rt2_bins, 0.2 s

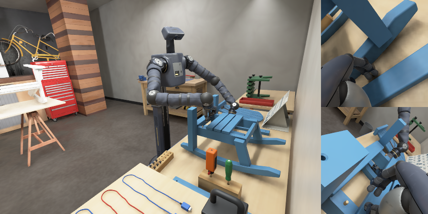R 490 -213 258, -5 17 -98, -28 94 17, 17, tips 15 31 124, 24 63 125, 6 63 125, -10 40 66, -22 39 60. L 478 183 19, -1 -3 -100, 9 100 -3, 63, tips 15 -8 124, 24 -86 126, 6 -86 126, -10 -40 66, -21 -39 60. Base. Camera 915 -1109 664, -65 70 -30, 75 66 -7

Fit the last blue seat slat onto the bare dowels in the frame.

0 128 128 128 128 128 128 209 128 128 128 128 128 128 128 128 128 128 128 128 128 128 128 128 128 128 128 128 128 112 128 123 128 128 131 128 128 132 128 128 128 128 128 128 128 128 128 128
